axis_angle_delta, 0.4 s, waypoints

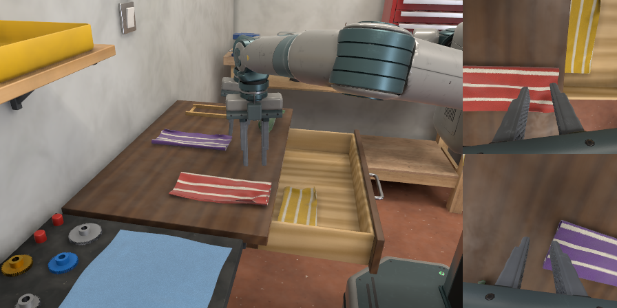R 703 -23 863, 10 0 -99, 98 19 10, 34. L 610 227 899, -5 0 -100, -98 -18 5, 34. Base. Camera 492 1058 1333, 19 -88 -45, -98 -21 1

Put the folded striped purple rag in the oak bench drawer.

right position: 4.0 -0.3 -1.8; rotation: 0.12 -0.09 -0.99 10.8
left position: 2.6 -0.5 0.3; rotation: -0.06 0.12 -0.99 10.7
base: 0.0 0.0 0.0
